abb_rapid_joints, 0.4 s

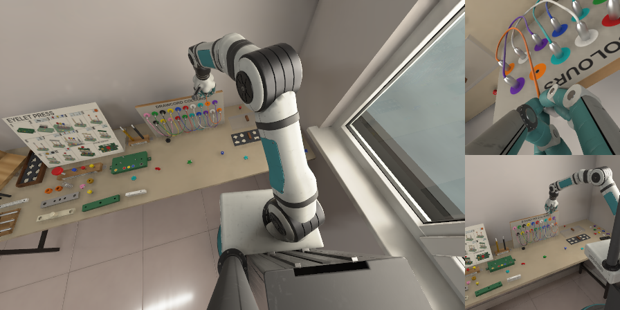R joints -24 34 82 -6 48 18, 693 266 271, 30 6 -95, 94 16 30, 32, tips 0 28 100, 7 -1 144, 13 17 147, -13 17 147, -7 -1 144. Torso joints 709. Base. Camera 8 183 837, 48 -4 -88, -8 -100 0
MoveAbsJ [-24.2,33.5,81.7,-5.6,47.6,17.6], vmax, fine, tool0;
g_MoveTo 31.9;
Set_thumb [0.0,28.1,100.2];
Set_index [7.2,-1.3,143.7];
Set_middle [13.3,17.5,146.8];
Set_ring [-13.1,17.5,147.4];
Set_little [-7.3,-1.2,143.8];
Set_torso [709.1];
Set_base [0.0,0.0,0.0];

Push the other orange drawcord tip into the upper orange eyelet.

g_MoveTo 15.0;
Set_thumb [0.0,27.9,100.8];
Set_index [-2.1,0.5,138.5];
Set_middle [8.7,13.8,146.0];
Set_ring [-8.4,13.2,144.3];
Set_little [11.2,1.6,130.6];
Set_base [0.0,0.2,0.0];
